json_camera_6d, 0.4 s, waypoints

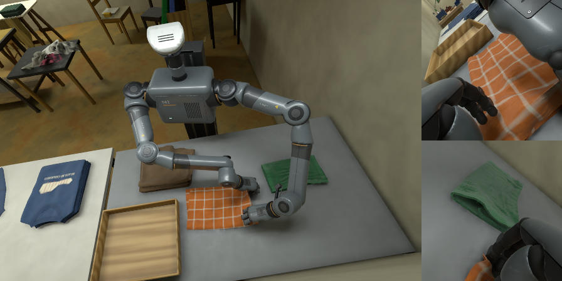R 190 243 989, 9 55 83, 99 -10 -5, 24, tips 17 29 124, 25 68 126, 6 71 126, -15 75 124. L 203 349 896, 8 57 82, 99 -10 -2, 54, tips 16 -12 123, 27 -82 124, 6 -82 124, -16 -82 121. Base. Camera 999, -10 -56 -82
{"right": {"position": [0.190, 0.243, 0.989], "rotation": [-0.058, -0.826, 0.561, 0.994, -0.101, -0.046], "gripper": 0.024, "thumb": [0.017, 0.029, 0.124], "index": [0.025, 0.068, 0.126], "middle": [0.006, 0.071, 0.126], "ring": [-0.015, 0.075, 0.124]}, "left": {"position": [0.203, 0.349, 0.896], "rotation": [-0.073, -0.813, 0.578, 0.994, -0.105, -0.022], "gripper": 0.054, "thumb": [0.016, -0.012, 0.123], "index": [0.027, -0.082, 0.124], "middle": [0.006, -0.082, 0.124], "ring": [-0.016, -0.082, 0.121]}, "base": [0.000, 0.000, 0.000]}

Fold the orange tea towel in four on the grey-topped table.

{"right": {"position": [0.187, 0.241, 0.981], "rotation": [-0.058, -0.826, 0.561, 0.994, -0.100, -0.046], "gripper": 0.069, "thumb": [0.017, 0.003, 0.123], "index": [0.028, 0.089, 0.125], "middle": [0.006, 0.090, 0.125], "ring": [-0.016, 0.089, 0.121]}, "left": {"position": [0.203, 0.349, 0.896], "rotation": [-0.073, -0.813, 0.578, 0.994, -0.105, -0.022], "gripper": 0.054, "thumb": [0.017, -0.012, 0.123], "index": [0.027, -0.082, 0.125], "middle": [0.006, -0.082, 0.124], "ring": [-0.015, -0.082, 0.121]}, "base": [0.000, 0.000, 0.000]}
